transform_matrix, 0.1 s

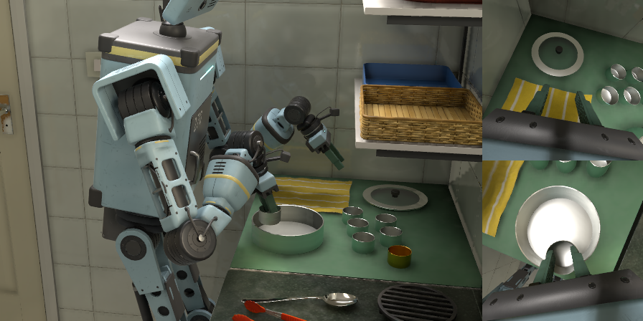R 290 -87 98, 30 19 -94, 55 -84 0, 31. L 467 235 127, 65 0 -76, -1 -100 -1, 50. Base. Camera 448 -1651 811, -14 93 -34, 99 15 0
right matrix: 0.784 0.546 0.297 0.290 0.512 -0.838 0.190 -0.087 0.353 0.003 -0.936 0.098; gripper: 0.031
left matrix: 0.763 -0.006 0.646 0.467 -0.009 -1.000 0.002 0.235 0.646 -0.008 -0.763 0.127; gripper: 0.050
base: 0.000 0.000 0.000

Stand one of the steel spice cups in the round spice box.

right matrix: 0.782 0.553 0.287 0.283 0.519 -0.833 0.191 -0.083 0.345 0.000 -0.939 0.098; gripper: 0.038
left matrix: 0.763 -0.006 0.646 0.467 -0.010 -1.000 0.002 0.235 0.646 -0.008 -0.763 0.127
